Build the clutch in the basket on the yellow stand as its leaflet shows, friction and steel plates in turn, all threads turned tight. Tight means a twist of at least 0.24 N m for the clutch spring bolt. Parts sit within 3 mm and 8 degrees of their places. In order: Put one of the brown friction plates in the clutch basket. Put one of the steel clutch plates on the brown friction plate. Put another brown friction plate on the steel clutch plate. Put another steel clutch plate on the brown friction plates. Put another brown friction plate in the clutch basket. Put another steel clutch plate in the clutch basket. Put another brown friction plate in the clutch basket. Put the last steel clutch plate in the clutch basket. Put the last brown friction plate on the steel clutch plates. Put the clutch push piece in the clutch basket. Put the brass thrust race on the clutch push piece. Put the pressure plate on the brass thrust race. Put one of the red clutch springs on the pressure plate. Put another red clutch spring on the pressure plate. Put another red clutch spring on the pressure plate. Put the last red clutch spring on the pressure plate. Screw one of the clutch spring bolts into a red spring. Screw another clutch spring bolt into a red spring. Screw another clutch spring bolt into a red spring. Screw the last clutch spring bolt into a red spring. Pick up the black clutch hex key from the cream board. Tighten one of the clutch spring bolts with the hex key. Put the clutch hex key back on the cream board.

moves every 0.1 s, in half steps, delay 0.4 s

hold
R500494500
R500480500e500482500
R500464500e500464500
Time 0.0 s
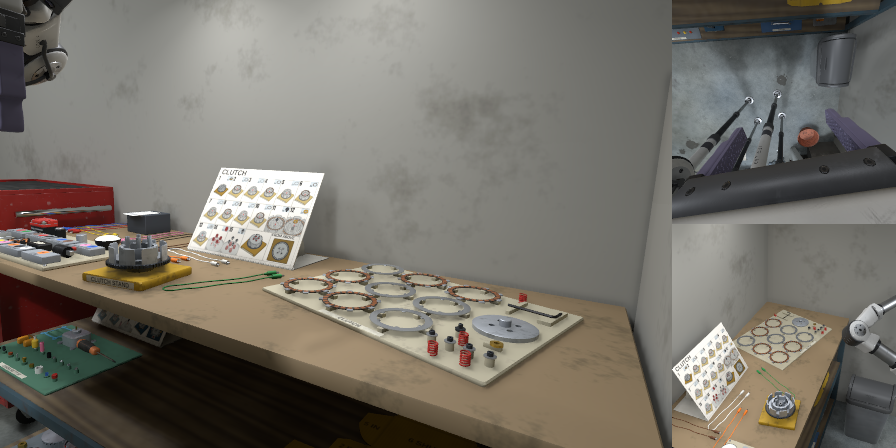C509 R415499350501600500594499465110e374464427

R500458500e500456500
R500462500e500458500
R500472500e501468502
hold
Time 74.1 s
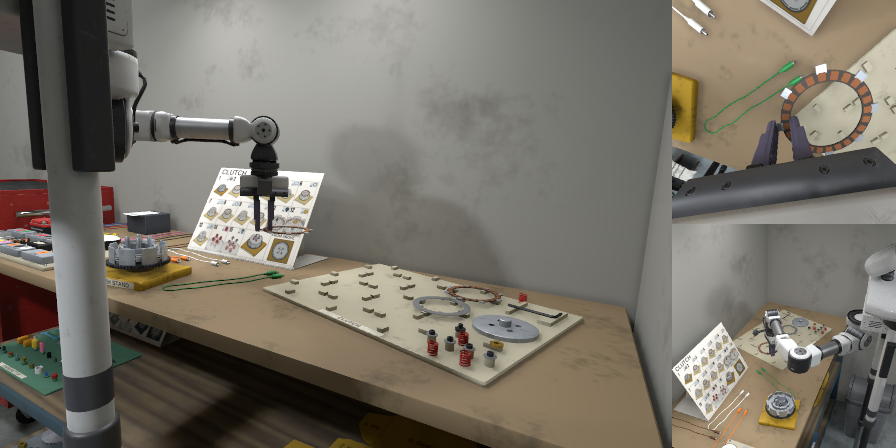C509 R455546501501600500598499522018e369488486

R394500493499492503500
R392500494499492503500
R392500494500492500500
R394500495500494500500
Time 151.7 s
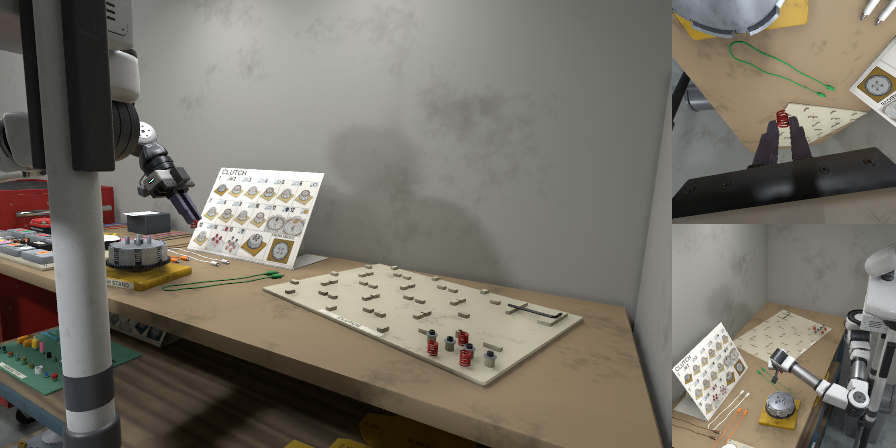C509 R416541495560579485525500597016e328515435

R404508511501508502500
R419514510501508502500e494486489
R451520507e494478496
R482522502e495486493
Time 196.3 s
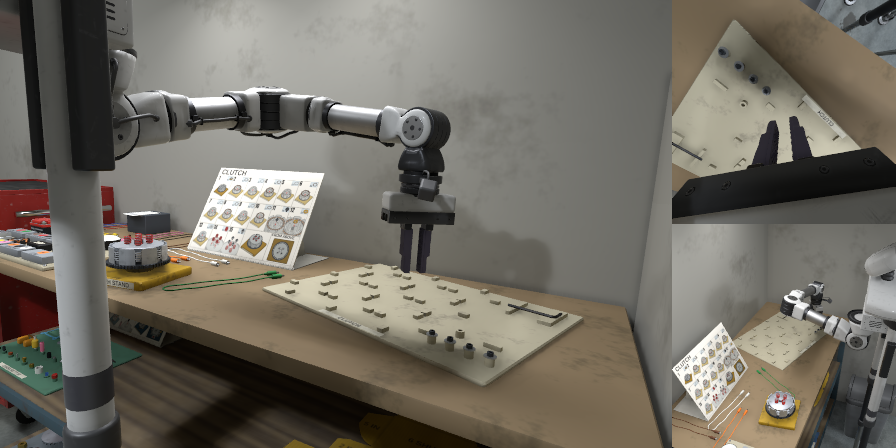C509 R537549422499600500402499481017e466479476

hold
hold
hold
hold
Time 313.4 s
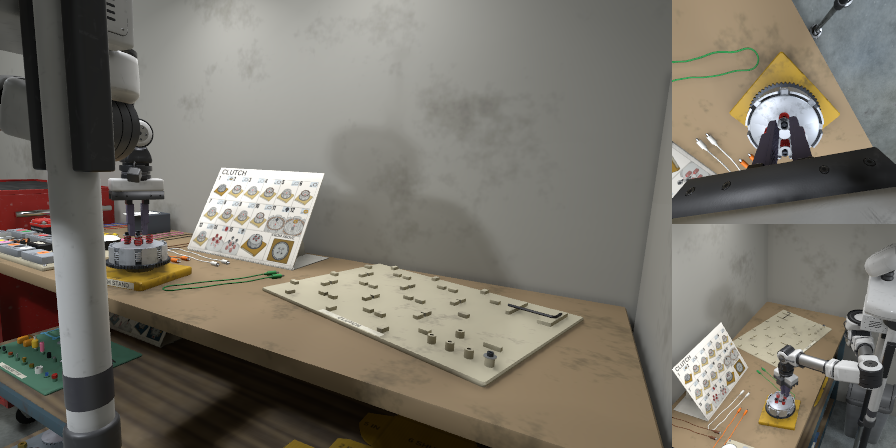C509 R385550495501600500419501441016e325477429

R499500498498396501500
R500500500498434501500
R500500500500476500500
hold
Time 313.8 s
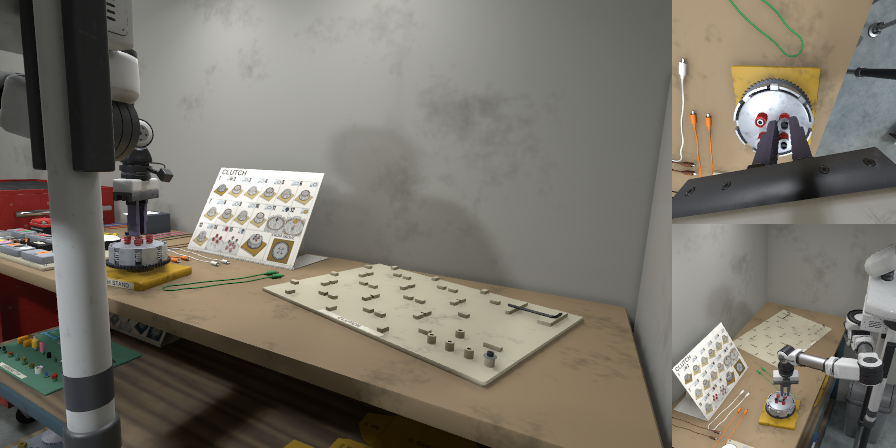C509 R385550495501600500499500400016e326473429

R500500500500500500484
hold
hold
hold
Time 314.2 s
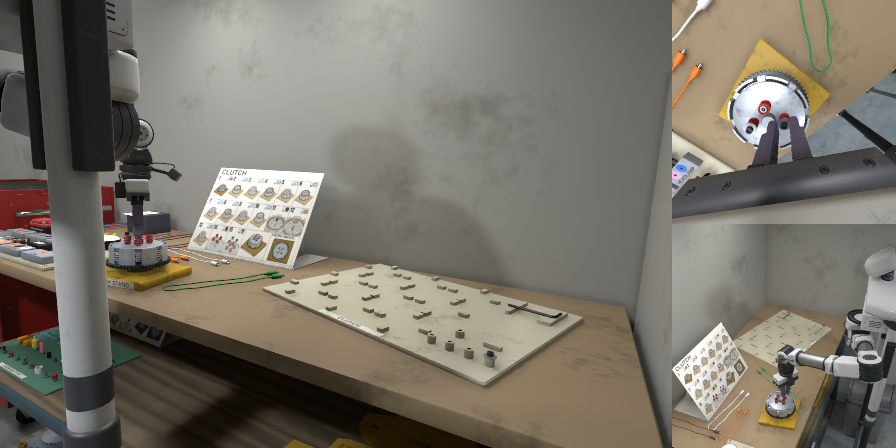C509 R385550495500600500547500412016e327471429

hold
hold
R500498500500508500500
R500498500500546500500
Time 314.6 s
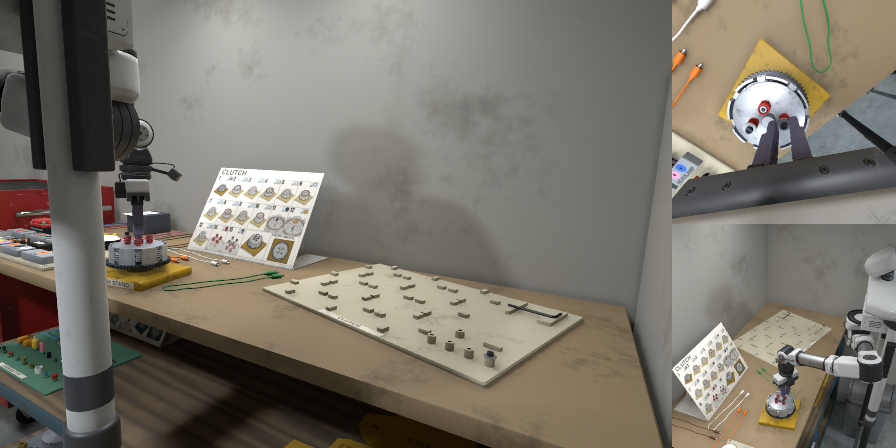C509 R385550495500600500548500412012e327471430

R500498500500588500500
R500498500502608499500
R500498500502610499500
R500498500500610500500e492522496
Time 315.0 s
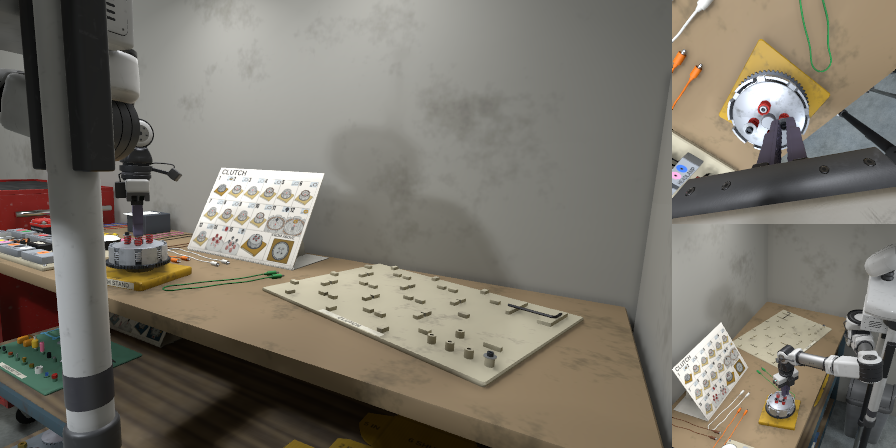C509 R385550495500600500547500412009e327471430

R500498500500610500500
R500498500502610499500
R500498500501612497500
R500498500499612498500
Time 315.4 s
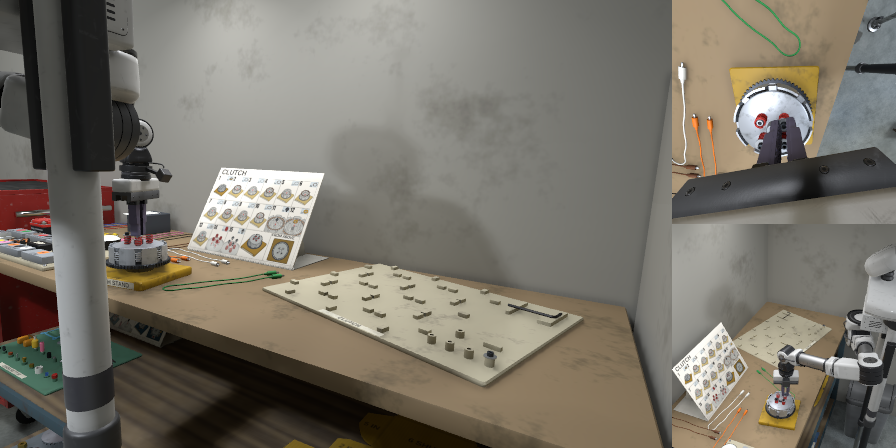C509 R385550495500600500485500401009e326474429

R501498502500610500500
R501498502502610499500
R501498502502610499500
R501498502502610499500e497516499
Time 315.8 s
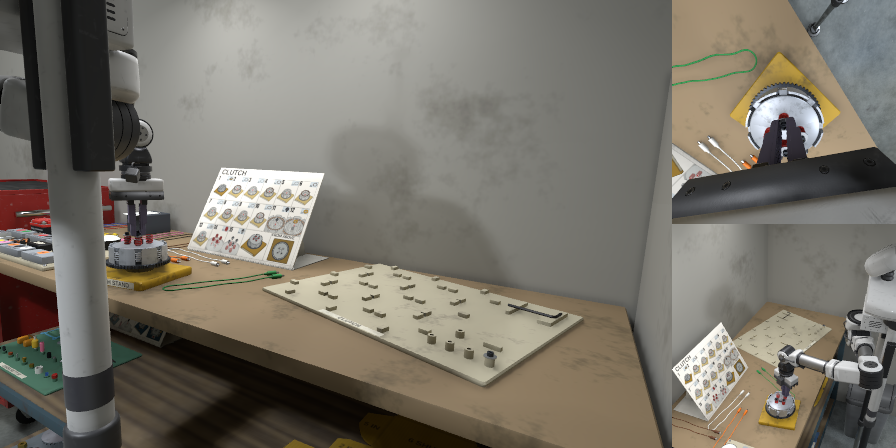C509 R385550495500600501417501444009e325478429

R501498502501610497500
R503498501501612497500
R503498501502612499500
R503498501502610499500
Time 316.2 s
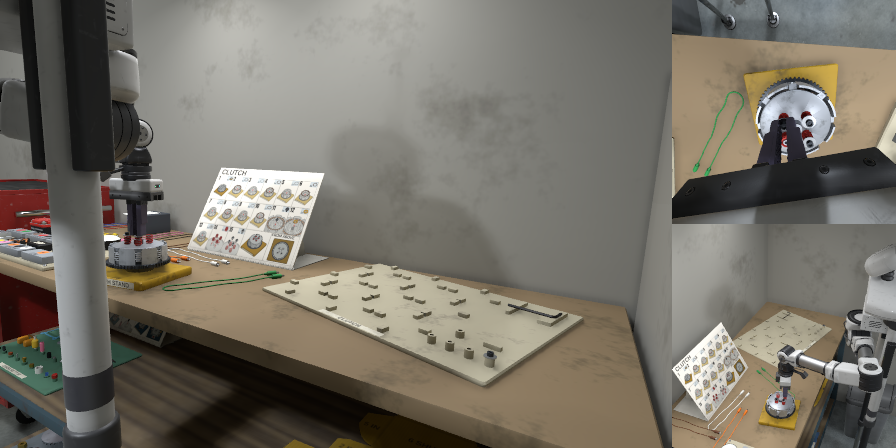C509 R385550495501600500406500533009e325480429

R503498501501610497500
R502498499501610497500e500514500
R502498499502610499500
R502498499502612499500
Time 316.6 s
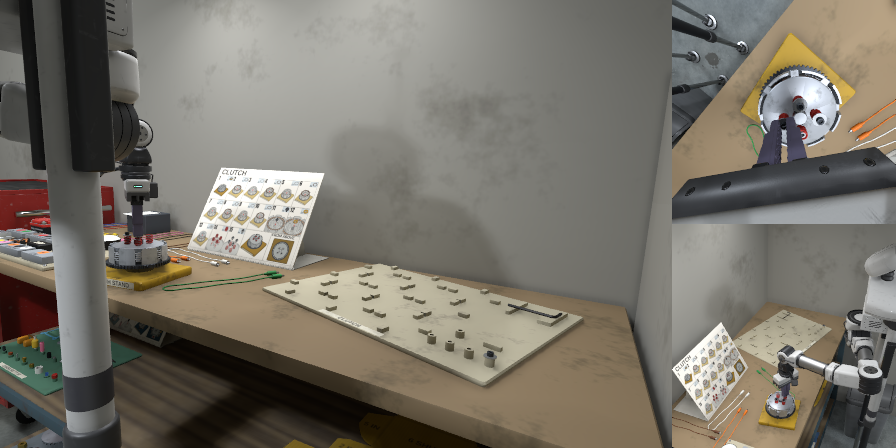C509 R385550495501600500451500587009e324483429

R502498499500612500500
R502498499499610498500
R502498499499610498500
R502498499502610499500e501514502
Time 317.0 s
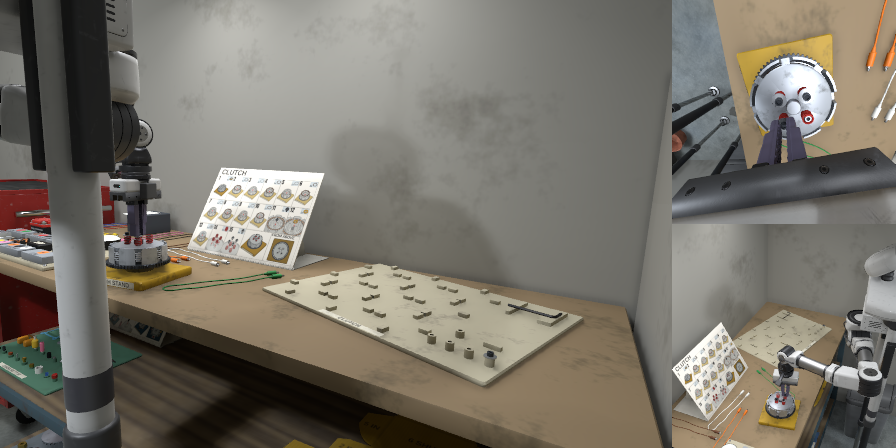C509 R385550495501600500531500595009e324485429

R502498499502612499500
R502498499500612500500
R502498499499602498510
R502498499499564498507
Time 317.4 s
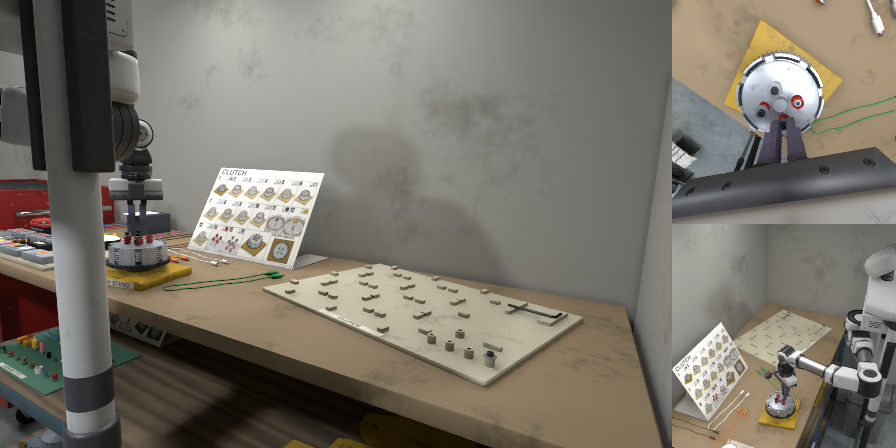C509 R385550495501600500595500532009e324486429

R500498500500524500500
hold
R500500500
hold
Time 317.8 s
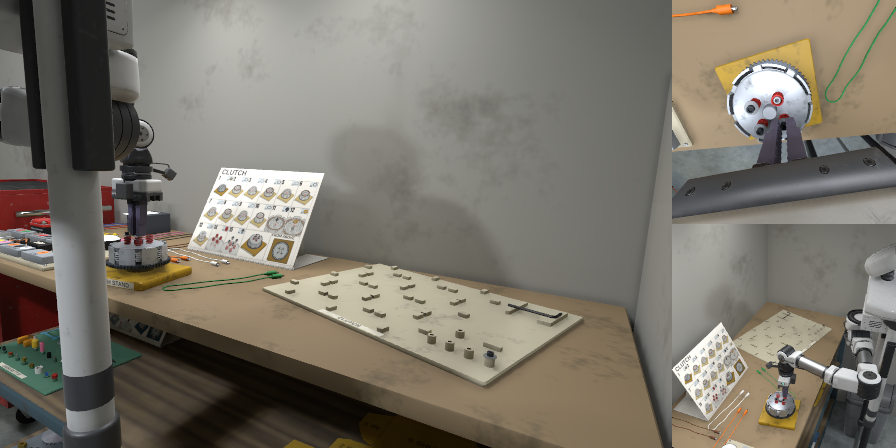C509 R385550495500600500589500454009e324488429

hold
hold
hold
R500500500500458500500
R500500500500416500500
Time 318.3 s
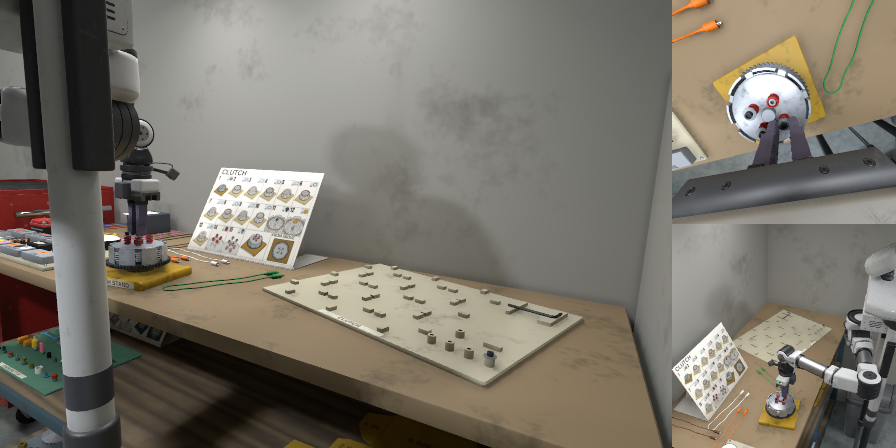C509 R385550495500600500583500444016e324488429

R500500500500400500500e499502498
R500500500500400500500
R500500500500398500500
R500500500498398501500
R500500500498400501500
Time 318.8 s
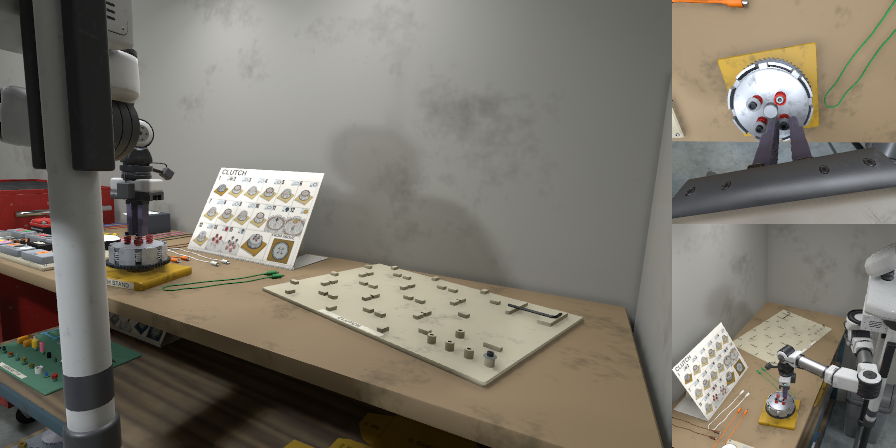C509 R385550495500600500598500481016e324488429

R500500500500400500500
R500500500500398500500
R500500500500398500500
R500500500500400500500e503498501
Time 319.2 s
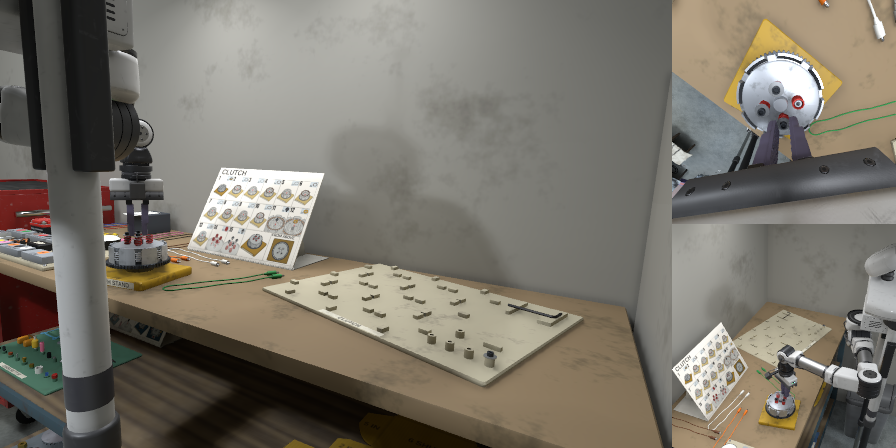C509 R385550495501600499584500554016e324487429

R500500500498400501500
R500500500498398501500
R500500500500398500500
R500500500500400500500
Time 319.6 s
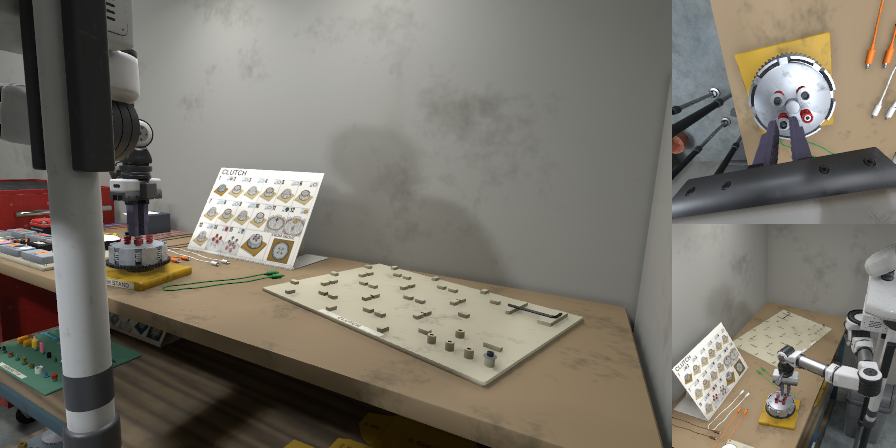C509 R385550495501600500524500597016e324485429

R500500500500400500500
R500500500500398500500e503494501
R500500500498398501500
R500500500498398501500
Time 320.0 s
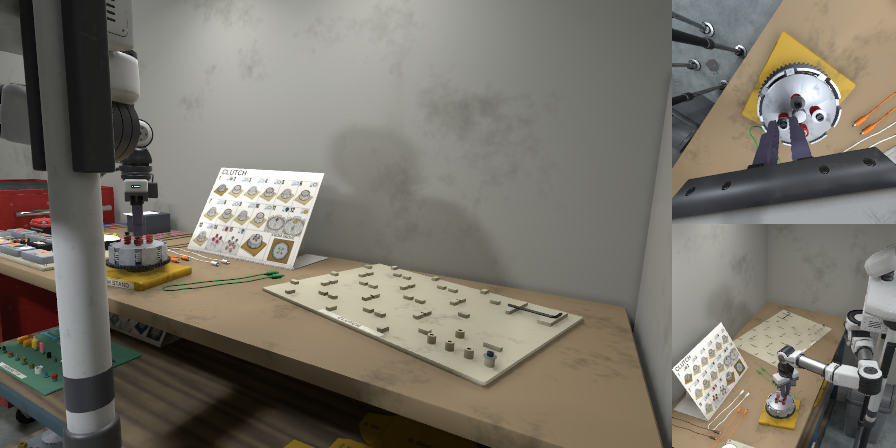C509 R385550495501600500451500587016e324483429

R500500500501400502500
R500500500501400502500
R500500500500406500500e499496498
R500500500500440500500
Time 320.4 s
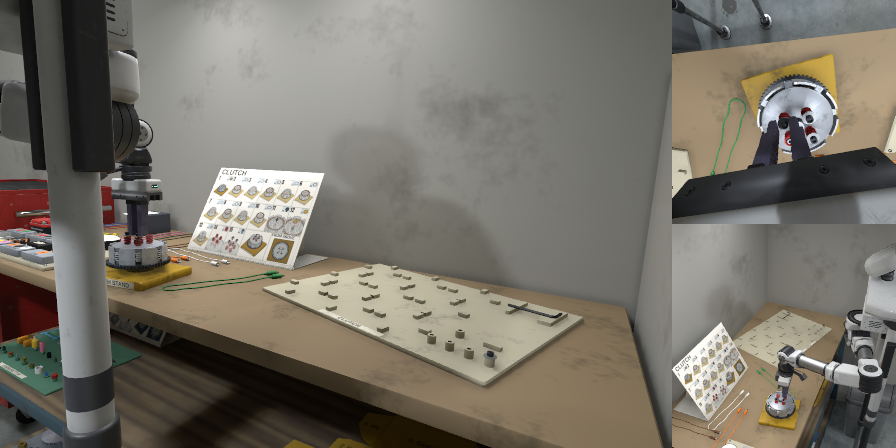C509 R385550495501600500408501538016e324481429

hold
hold
R500500500500500500484
hold
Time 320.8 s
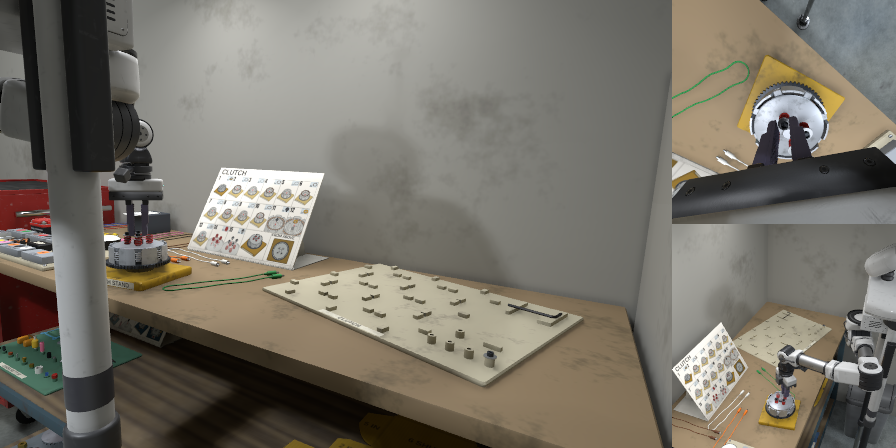C509 R385550495501600501406501466016e325479429

hold
hold
hold
hold
R500500500500508500500
